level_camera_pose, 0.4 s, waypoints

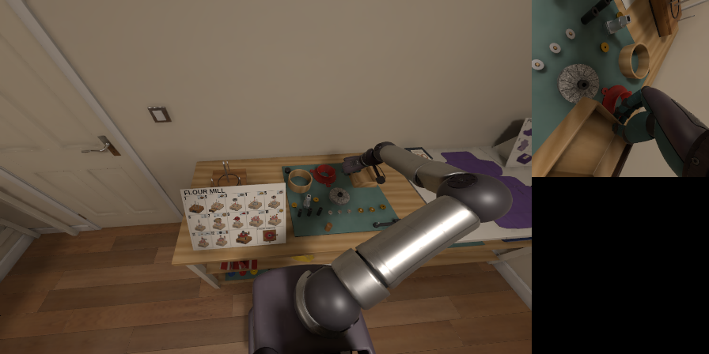R 429 669 602, 37 82 43, -92 36 12, 1, tips 15 37 124, 23 54 125, 6 54 125, -10 43 55, -22 42 51. Base. Camera 828, 0 76 65, 100 0 0
R607667400537582543408536512001t500500500i500500500m500500500r500500500l500500500 B500500500

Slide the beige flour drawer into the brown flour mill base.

R587665401553582522422537551000t501515495i499492497m500495497r500499500l501500500
